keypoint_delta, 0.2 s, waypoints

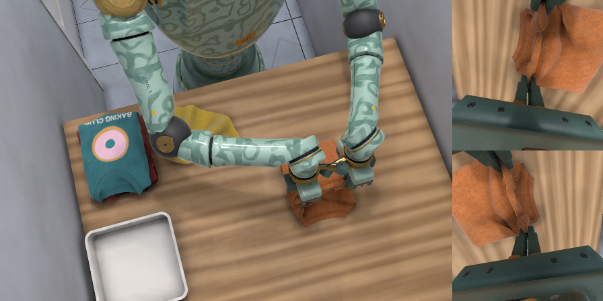R 182 1200 194, 14 95 -27, 23 -29 -93, 5. L 295 1206 232, 7 96 -27, -25 28 93, 5. Base. Camera 1302, -1 97 25, 100 1 0

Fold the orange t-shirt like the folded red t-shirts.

R504522484500501504498505512 L504522485500501504498505512 B500500500
